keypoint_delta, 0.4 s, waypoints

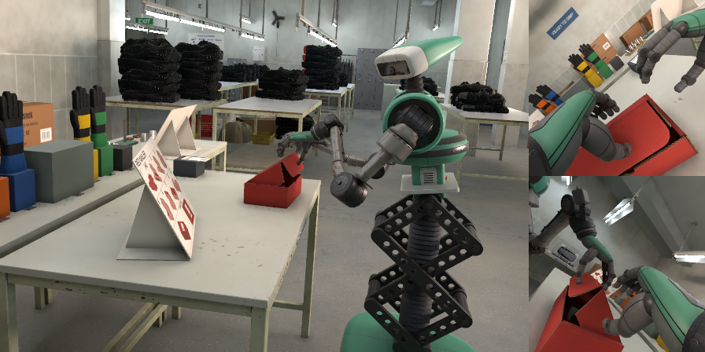R 132 363 2156, -35 55 -76, -22 -83 -50, 59, tips 15 10 124, 21 84 125, 4 84 125, -12 84 122, -28 86 109. L 120 366 2037, -32 94 12, 88 34 -32, 60, tips 15 -9 124, 21 -84 125, 4 -84 126, -13 -84 122, -28 -87 109. Base. Camera 1305, 1 21 98, 100 -5 0

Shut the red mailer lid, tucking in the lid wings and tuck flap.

R433498529518540566489565535t500499500i500501500m500501500r500501500l500501500 L497503500504502500496498502t501500500i500500500m500500500r500500500l500500500 B500500500
